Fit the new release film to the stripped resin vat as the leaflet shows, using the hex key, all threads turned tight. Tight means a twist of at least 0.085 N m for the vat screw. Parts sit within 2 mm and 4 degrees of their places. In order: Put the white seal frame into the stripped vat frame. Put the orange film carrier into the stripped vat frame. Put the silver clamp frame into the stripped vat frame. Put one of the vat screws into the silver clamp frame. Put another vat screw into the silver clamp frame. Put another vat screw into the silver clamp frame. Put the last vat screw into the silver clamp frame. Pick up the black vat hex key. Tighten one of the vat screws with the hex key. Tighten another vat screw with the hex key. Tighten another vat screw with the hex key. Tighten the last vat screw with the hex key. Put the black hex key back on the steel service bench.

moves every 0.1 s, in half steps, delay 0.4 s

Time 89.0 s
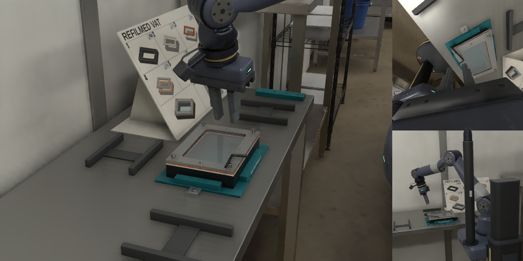C524 R518593469513597520407505537024e586506484

R502498507477404493500
R502498507477404494500
R502498507478404497500
R500500506479412500500
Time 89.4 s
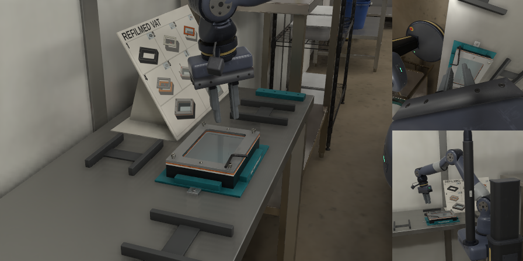C524 R518593470512599511408515465024e587504487

R502498507483426501500
R502498507487446502500
R503498505491466501500
R501498504496482501500
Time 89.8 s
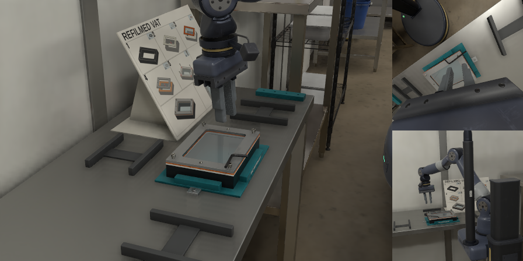C524 R518593471511599502453507412024e589503490

R501498503
hold
hold
R521502499496538492495
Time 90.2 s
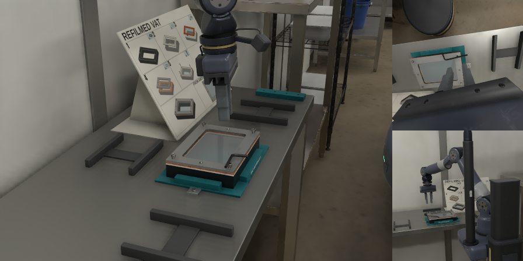C524 R518593472510599498481500402024e589502491

R538506493490576486500
R542506493487592481500
R538504493488594477500
R531504495492590474500
R528506499493590470500
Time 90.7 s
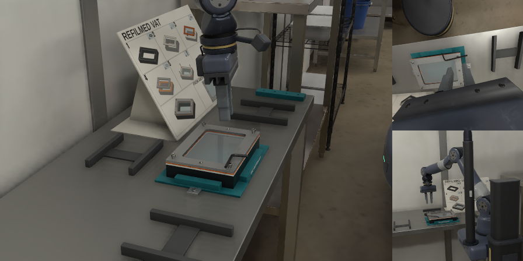C524 R522594471514599491455498411019e590501493

R525508500493590468500
R524510504495590465500
R519512506493588462500
R515512507495586458500
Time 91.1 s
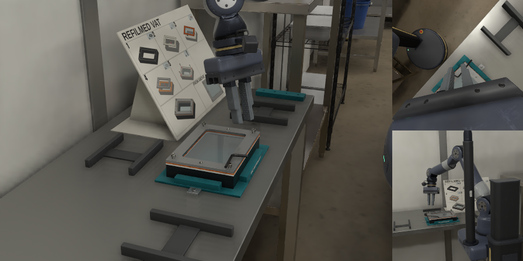C524 R528595470519595475412505453019e592499497

R512512508495584456500
R510512509496584454500
R507512511495582452500
R503512511493580449500
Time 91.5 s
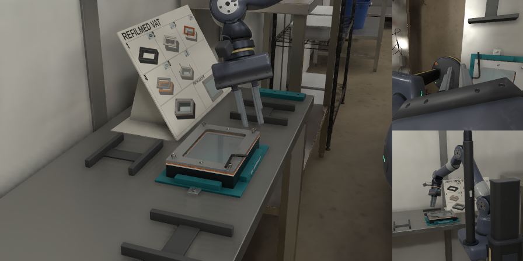C524 R532598470520588457406530517019e591499501

R501514511494580448500
R501512511493578445500
R498512512491576444500
R493512515489576442500
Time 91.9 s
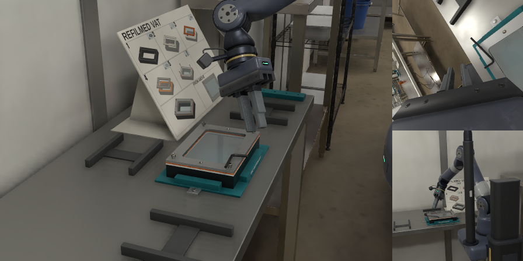C524 R534600472518579441449558563019e589501506

R489510513490574440500
R487510513488572439500
R485510514484570438500
R480508515482568438500
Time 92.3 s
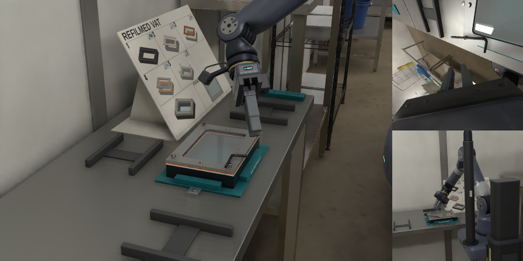C524 R533604475509568427528569567019e587503511

R476508515481568435500
R476508515481564437500
R477508518482554446500
R480506515485542457500
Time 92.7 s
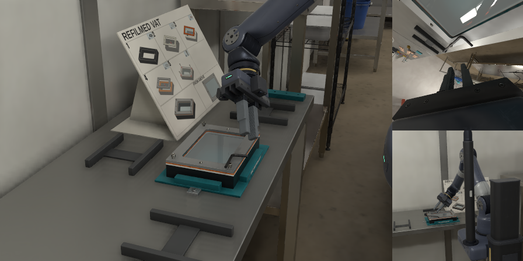C524 R529606477498559419579550535019e584506516

R486504510488530471500
R494502506493518483500
hold
hold
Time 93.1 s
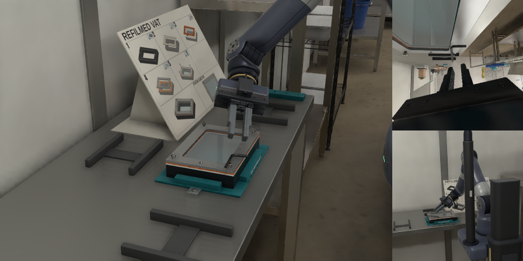C524 R524608481485551415599512490019e581509519

R502498501500500500500
hold
hold
R497512482
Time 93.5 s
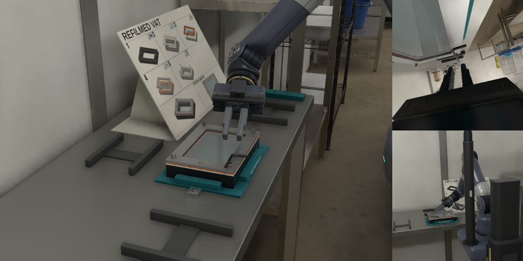C524 R522609482481549415597499478019e581510520

R495524465500500500500
R493526462
R495522469
R498518480
R501514492
R501510496
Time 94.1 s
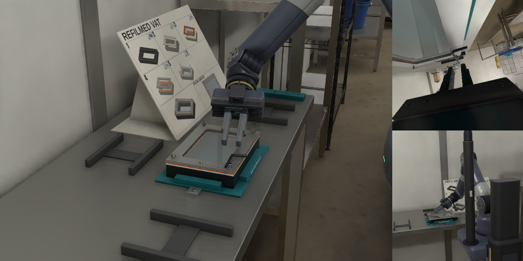C524 R521612477481549415598499478019e578512517

R501504498
hold
hold
R502500501500500500481
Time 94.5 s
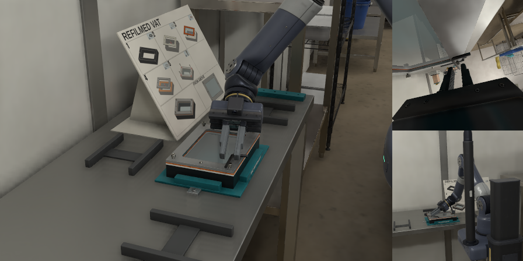C524 R520617473481549415598499478019e575515516

hold
hold
hold
R504492501
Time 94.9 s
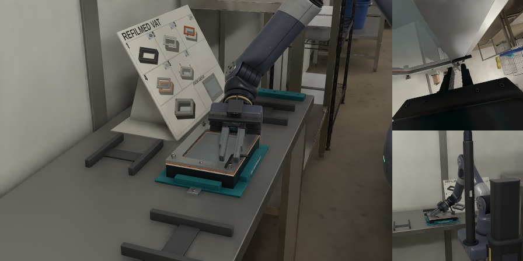C524 R520617473481549415598499478015e575515516

R504470501
R502446501501498503500
R503442499506490515500
R504450499511480531500
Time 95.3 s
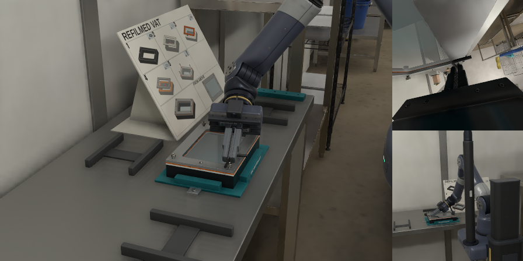C524 R520617473481549415598499478005e575515516

R504468499517466552500
R503484499523454566500
R502494501525450571500
R502496501525448573500
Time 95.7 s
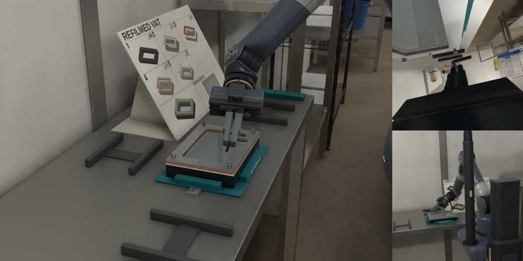C524 R520606473482551416598511485005e582508514

R504496501525446573500
R504496501525444573500
R504494501525442571500
R502496501526440569500
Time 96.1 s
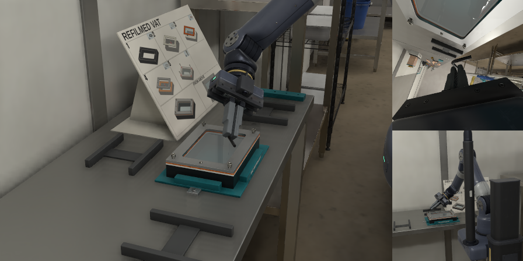C524 R521604473484557419577558526005e585505512

R502496501524440569500
R502496501522438568500
R504494501523438566500
R501494503523436566500
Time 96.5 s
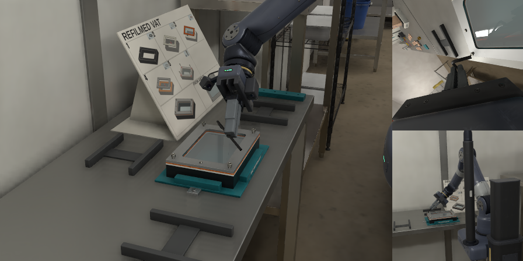C524 R521603473486564424519577561005e587503511

R502496501523436564500
R502496501522434562500
R504494501522434562500
R502494501521434559500
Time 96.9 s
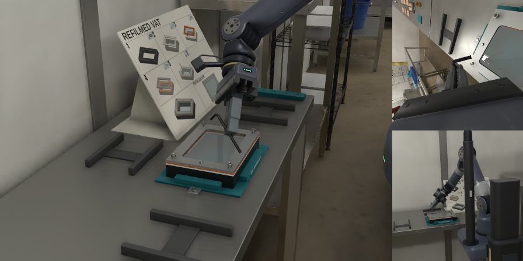C524 R521602473487570430452558566005e589501509

R503502499515450543500
R501508498510470526500
R503510499506484515500
R504506501502492507500
